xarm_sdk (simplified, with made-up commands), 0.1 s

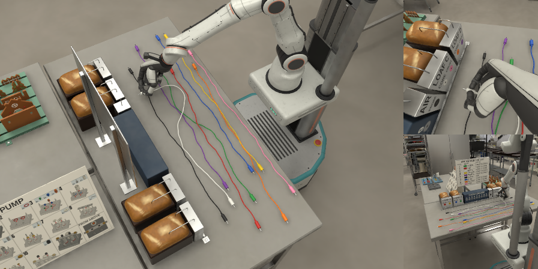R 679 -206 46, 52 37 -77, -1 -90 -44, 0, tips 25 53 154, 26 80 156, 9 64 89, -14 62 79, -31 60 72. Base. Camera 1070 840 1583, -29 -42 -86, -86 51 4
arm.set_servo_cartesian([678.5, -205.9, 46.4, -150.3, -27.6, -15.2])
arm.set_gripper_position(0)
arm.move_thumb(24.8, 53.4, 154.1)
arm.move_index(25.8, 80.5, 155.9)
arm.move_middle(9.1, 64.5, 88.5)
arm.move_ring(-14.1, 61.9, 79.0)
arm.move_little(-31.2, 59.7, 71.7)
base.move(0.0, 0.0, 0.0)

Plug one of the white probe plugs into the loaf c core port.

arm.set_servo_cartesian([695.0, -207.7, 47.1, -151.2, -24.2, -13.6])
arm.move_thumb(26.2, 59.5, 151.1)
arm.move_index(26.6, 75.2, 153.1)
arm.move_middle(9.1, 64.5, 89.0)
arm.move_ring(-14.5, 61.6, 79.4)
arm.move_little(-31.4, 59.6, 71.3)
